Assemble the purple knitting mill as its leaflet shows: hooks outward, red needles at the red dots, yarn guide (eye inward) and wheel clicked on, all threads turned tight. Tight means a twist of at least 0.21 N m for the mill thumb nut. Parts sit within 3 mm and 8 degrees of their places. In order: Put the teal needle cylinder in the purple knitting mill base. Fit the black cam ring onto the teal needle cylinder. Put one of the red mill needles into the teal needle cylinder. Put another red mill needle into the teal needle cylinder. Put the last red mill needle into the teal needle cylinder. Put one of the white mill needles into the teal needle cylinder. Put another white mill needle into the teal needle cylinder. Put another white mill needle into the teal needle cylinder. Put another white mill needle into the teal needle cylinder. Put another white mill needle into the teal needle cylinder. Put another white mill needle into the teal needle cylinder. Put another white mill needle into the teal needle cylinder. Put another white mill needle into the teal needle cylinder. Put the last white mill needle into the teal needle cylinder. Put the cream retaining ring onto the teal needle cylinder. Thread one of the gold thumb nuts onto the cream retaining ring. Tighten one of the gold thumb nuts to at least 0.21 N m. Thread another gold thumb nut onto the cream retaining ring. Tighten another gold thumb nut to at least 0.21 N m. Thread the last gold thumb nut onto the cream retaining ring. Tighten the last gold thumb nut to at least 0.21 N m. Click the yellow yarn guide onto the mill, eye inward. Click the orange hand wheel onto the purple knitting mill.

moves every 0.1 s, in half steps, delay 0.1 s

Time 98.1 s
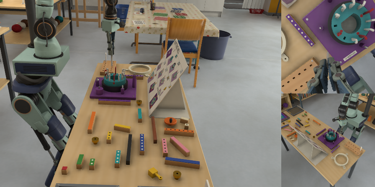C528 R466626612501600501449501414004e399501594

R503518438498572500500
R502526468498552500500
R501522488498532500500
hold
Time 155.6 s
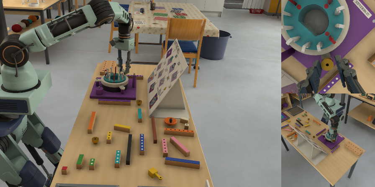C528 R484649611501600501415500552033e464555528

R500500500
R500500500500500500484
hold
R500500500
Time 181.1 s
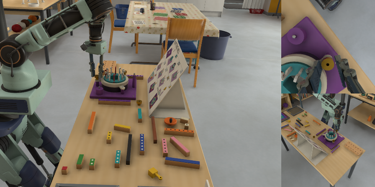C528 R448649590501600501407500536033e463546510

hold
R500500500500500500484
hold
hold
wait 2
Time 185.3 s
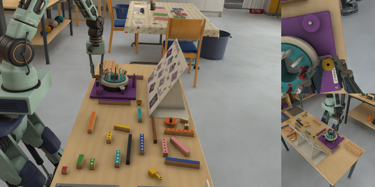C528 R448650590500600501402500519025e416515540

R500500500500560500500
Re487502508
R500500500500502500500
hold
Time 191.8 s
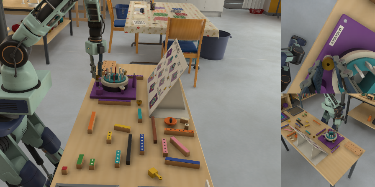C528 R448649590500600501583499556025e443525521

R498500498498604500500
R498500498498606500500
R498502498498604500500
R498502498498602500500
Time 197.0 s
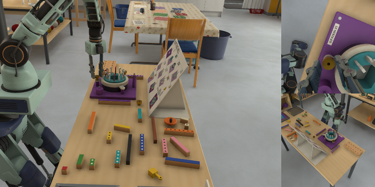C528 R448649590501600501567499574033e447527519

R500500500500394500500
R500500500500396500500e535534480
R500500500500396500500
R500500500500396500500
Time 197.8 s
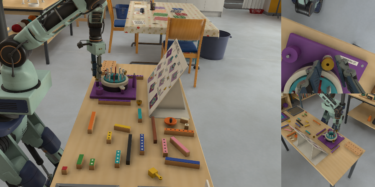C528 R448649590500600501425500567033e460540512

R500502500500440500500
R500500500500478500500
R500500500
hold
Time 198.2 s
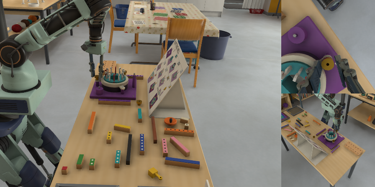C528 R448649590500600501407500536033e461543511

R500500500500500500484
hold
hold
hold
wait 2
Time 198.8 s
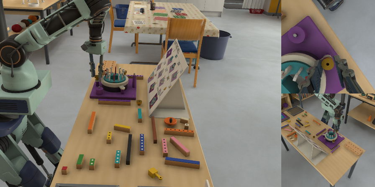C528 R449649590501600501406500535025e461543511

hold
hold
R498500500500508500500
R498500500500546500500
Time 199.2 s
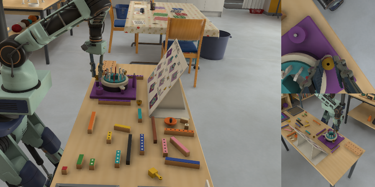C528 R449649590501600501407500537025e461543511

R498500500500586500500
R498502500500606500500e476470515
R498502500500608500500
R498502500500608500500
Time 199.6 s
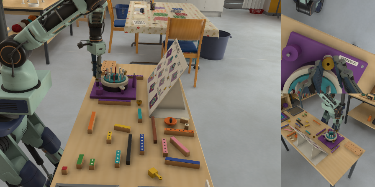C528 R448649590501600501455500589025e456536513

R498502500500610500500
R498502500500608500500e472470519
R498502500500608500500
R498502500500608500500
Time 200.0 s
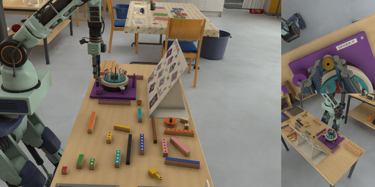C528 R448649590501600501544499590025e450529517

R500502500498610500500
R500502500498608500500
R498502498500608500500
R498502498500608500500
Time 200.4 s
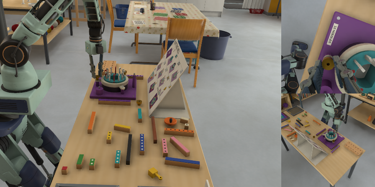C528 R448649590501600501592499540025e442523523

R498502498500610500500e472484519
R498502498500610500500
R498502498500610500500
R498502498500610500500
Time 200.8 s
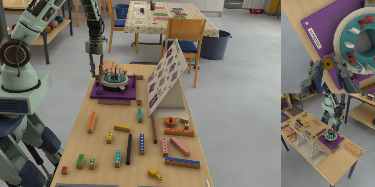C528 R448649590501600501591500460025e435519527

R498502498498608502500
R498502498500608502500
R498502498500608500500
R498502498500608500500
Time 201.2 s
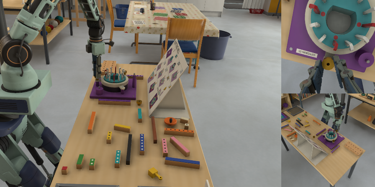C528 R448649590501600501533501406025e428517531

R498502498498608500500
R498502498498608500500
R498500498500608500500e478496515
R500500498500608500500
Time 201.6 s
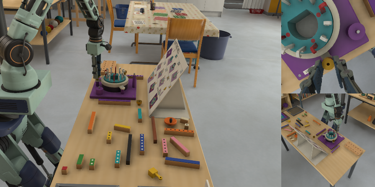C528 R448650590501600501455501411025e422516535

R500500500500610500500
R500500500500608500500
R500500500500610500500
R500500500500608500500
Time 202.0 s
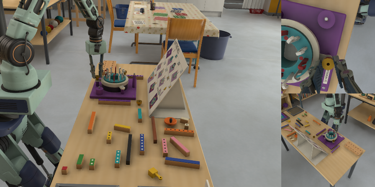C528 R448650590500600501404501473025e416515539

R500500500500608500500
R500502498498610500500e465502526
R500502498498604500500e449506536
R502500500500566498500
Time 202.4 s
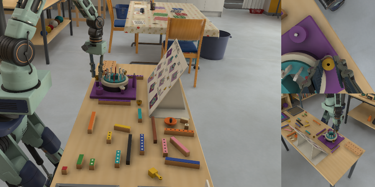C528 R448650590500600501413500548027e409516545

hold
R502500500
hold
R502500500498502500510
R502500500500502500506
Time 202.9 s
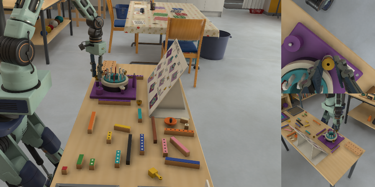C528 R448650590500600501418500558027e407516546

hold
hold
R498496500
R500480500498496500500e482492498
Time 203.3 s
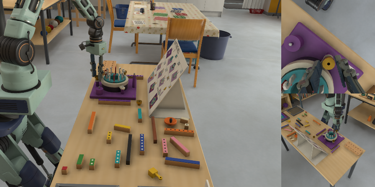C528 R448650590500600501419500558033e407516545

R500458500498488500511e473486489
R498432502500470500500e476474467
R504414497500450500500e484468450
R522412485500436500500
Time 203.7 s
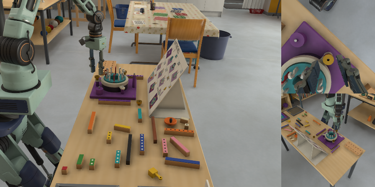C528 R448638590501600501410500544044e402510539

R542424471498430500500
R562442457498432502500
R575456447500434502500
R582472441500436502500
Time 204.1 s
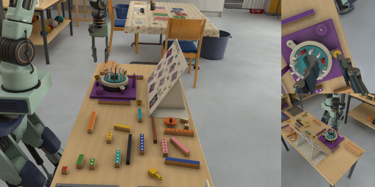C528 R459623583501600501400501496044e405507529

R586482440500434500500
R584494440498434500500
R586502440498434500500
R584514442500434500500
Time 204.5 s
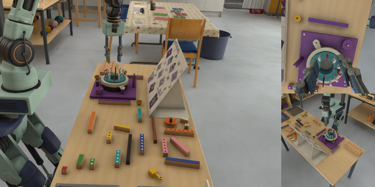C528 R477620569500600500414500448044e414509526

R582526441500434498500
R582536441500434498500
R577542447500436498500
R571552450500436498500
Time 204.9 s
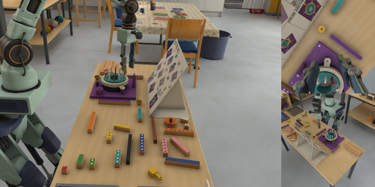C528 R495626557500600500449500414044e427514525

R560558457500438498500
R540570471500440500500
R522580487500442500500
R506584497500446498500
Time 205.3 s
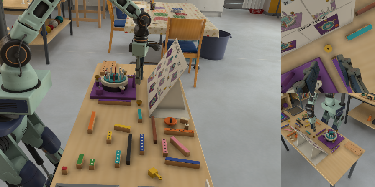C528 R506640549499600501493500400044e440522523

R500578498500452498500
R498562500500462498500
R500544500500474498500
R500520502500486498500
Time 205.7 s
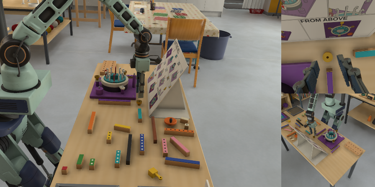C528 R507656549500600500527500404044e446528523

R500506500
hold
hold
R500512500
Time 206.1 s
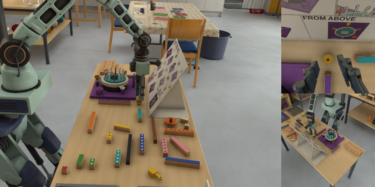C528 R507657549501600500529500404044e447528523

R500526500
R500532500
R500528500
R500516500
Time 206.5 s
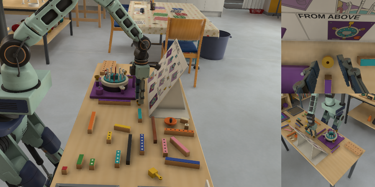C528 R507663549501600500529500404044e449531524

hold
hold
R500500500500500500473
hold
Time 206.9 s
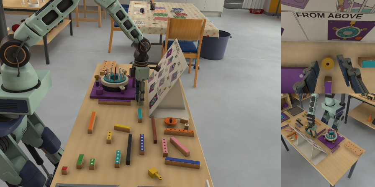C528 R507663549501600500529500404042e449531524

hold
hold
hold
hold
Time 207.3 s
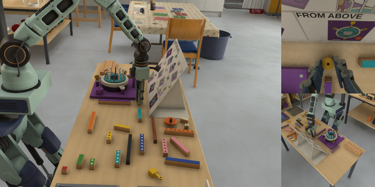C528 R507663549501600500529500404025e449531524

hold
hold
R500478500500496500500
R500458500500488500500
R498454502500458500500
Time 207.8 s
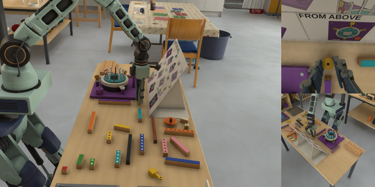C528 R507659549501600500533500405025e448529523

R496462503500428502500
R491468507500410502500
R486472512500406500500
R484474516500404500500
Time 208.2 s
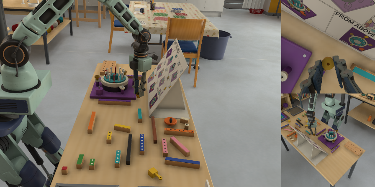C528 R505652550501600500581500442025e446525517

R481476520500402500500
R479478520500404502500
R477480521500404502500
R475480521500404500500
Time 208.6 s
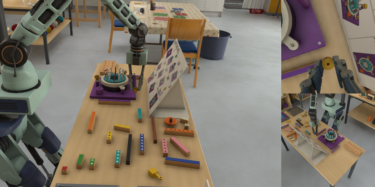C528 R501647555500600500599500511025e445523512

R475480523500402500500
R475482523502404502500
R475484523502402502500
R473484523500402500500e497496488
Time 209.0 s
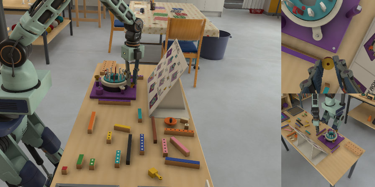C528 R494642560500600500560499580025e445522508

R473482525500404500500e497496492
R475484525500402502500
R477486521500404502500
R477488521502404502500
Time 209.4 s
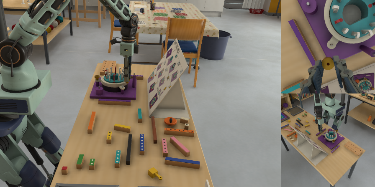C528 R490639565500600500499500600025e445522506

R477490519502404500500
R480494518502404500500
R482502516500404500500
R489514511500406502500e531530480
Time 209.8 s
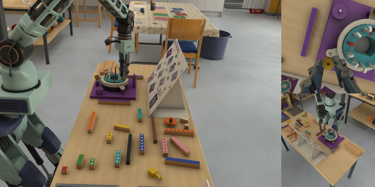C528 R485638569501600500433500574025e448525502

R493526505500414502500e556560456
R500534502502438500500e565578445
R502534500502464500500e556576452
R500520500502484500500e531548474
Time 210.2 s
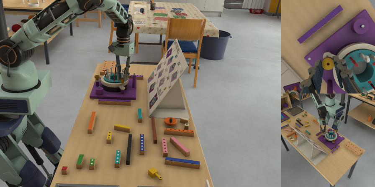C528 R485644569500600500406500535025e460539493

Re509516491
R498500502
hold
hold
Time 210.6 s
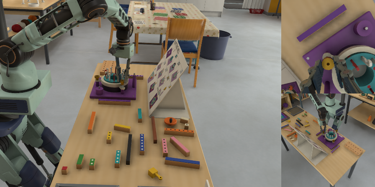C528 R484645569500600501406500533025e461541492

hold
R502500498
R504502498498502498500
R502502498
R500504500500500500500
R500506500
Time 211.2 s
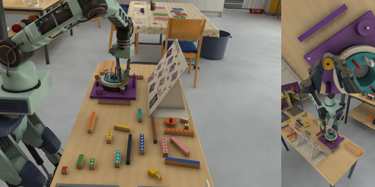C528 R485646569501600500406501534025e461541492

R500508500
R500512500
R500514500
R500508500
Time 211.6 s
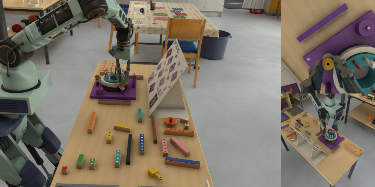C528 R485648569500600500406500534025e461542492

hold
hold
R500502500500544500500
R500502500500590498500
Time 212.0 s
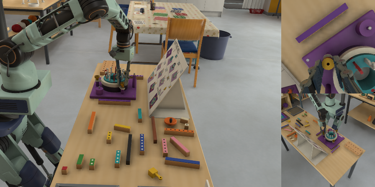C528 R485648569500600500411500545025e461541493

R500502500500606498500
R500502498500606500500e483476522
R500502498498608500500
R500502498498608500500
